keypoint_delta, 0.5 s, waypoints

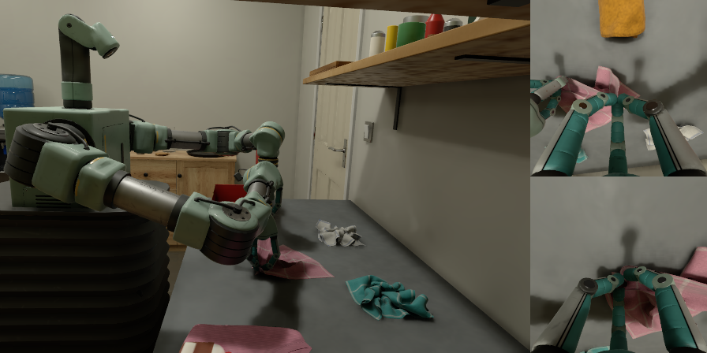R -3 424 886, -1 100 0, 68 1 74, 7, tips 0 1 144, 13 9 145, -14 9 144. L 15 334 1041, 0 100 -1, -34 1 94, 0, tips 0 7 147, 8 -6 147, -3 -4 146. Base. Camera 443, 1 20 98, 100 -4 0

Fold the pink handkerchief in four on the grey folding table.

R511421470508499502496499495t500508495i487491492m509494496 L505448471495499506502500496t500486492i483511488m515511489 B500500500
